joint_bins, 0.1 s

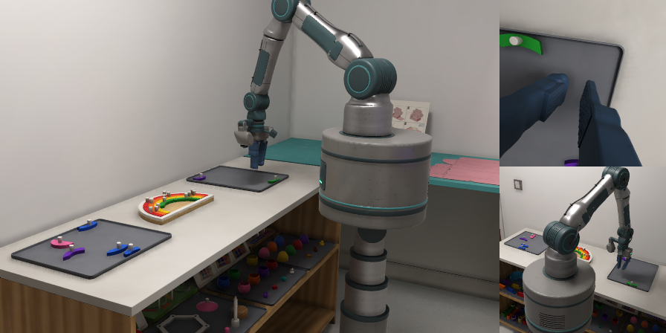R joints 39 51 110 1 19 -11, 421 -319 848, 0 1 -100, 49 87 1, 18. Torso joints 289. Base. Camera 195 1769 1332, 11 -97 -23, -99 -12 2

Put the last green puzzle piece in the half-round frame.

137 129 126 128 128 119 52 128 128 128 128
